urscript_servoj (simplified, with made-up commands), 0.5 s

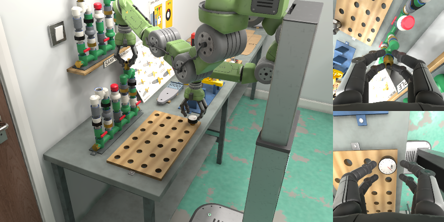R joints -4 -64 71 83 145 109 -31, 288 -183 61, 1 0 -100, -100 0 -1, 51, tips 18 -34 147, 18 34 147, -18 34 147, -18 -34 147. L joints -30 43 45 19 50 -134 -71, 594 -94 308, 4 -2 -100, 86 50 2, 13, tips 18 14 146, 18 -14 146, -18 -15 145, -18 15 144. Torso joints 774. Base. Camera -179 1073 904, 37 -76 -53, -90 -44 0
right: servoj([-0.0624, -1.1102, 1.2322, 1.4433, 2.5321, 1.9014, -0.5479])
right: rq_move(151)
right: set_thumb([0.018, -0.034, 0.147])
right: set_index([0.018, 0.034, 0.147])
right: set_middle([-0.018, 0.034, 0.147])
right: set_ring([-0.018, -0.034, 0.147])
left: servoj([-0.5152, 0.7558, 0.7921, 0.3382, 0.8684, -2.3423, -1.2313])
left: rq_move(230)
left: set_thumb([0.018, 0.014, 0.146])
left: set_index([0.018, -0.014, 0.146])
left: set_middle([-0.018, -0.015, 0.145])
left: set_ring([-0.018, 0.015, 0.144])
set_torso([0.774])
set_base([0.000, 0.000, 0.0000])

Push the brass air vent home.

right: servoj([-0.0624, -1.1162, 1.2375, 1.4486, 2.5292, 1.9071, -0.5507])
left: servoj([-0.5189, 0.7830, 0.8011, 0.2835, 0.8926, -2.3793, -1.2040])
left: set_thumb([0.018, 0.014, 0.147])
left: set_index([0.018, -0.015, 0.147])
left: set_middle([-0.018, -0.014, 0.147])
left: set_ring([-0.018, 0.014, 0.148])
set_torso([0.772])
set_base([0.000, 0.000, -0.0002])
